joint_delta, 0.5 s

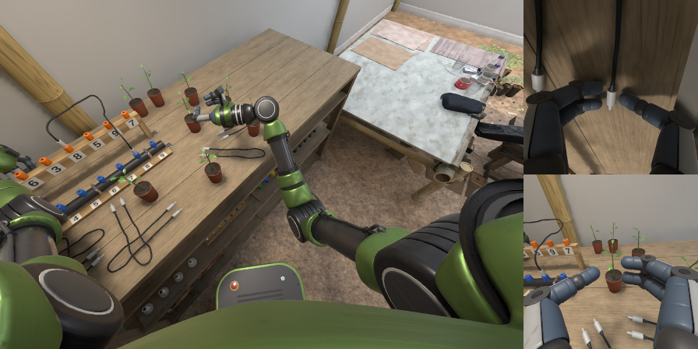R joints -16 24 100 72 -77 44, 663 121 1047, 70 69 -17, 70 -71 0, 27, tips 0 -23 130, 12 21 131, -12 21 131. L joints 50 56 43 18 -69 156, 568 750 863, -4 -12 -99, 89 44 -9, 20, tips 0 19 129, 12 -18 131, -12 -18 131. Torso joints 509. Base. Camera 101 -6 1498, 50 -7 -86, -13 -99 0

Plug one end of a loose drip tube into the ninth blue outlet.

R498502497498501500499t500500500i500500500m500500500 L500500477502524495501t500501502i500500500m500500500 B500500500
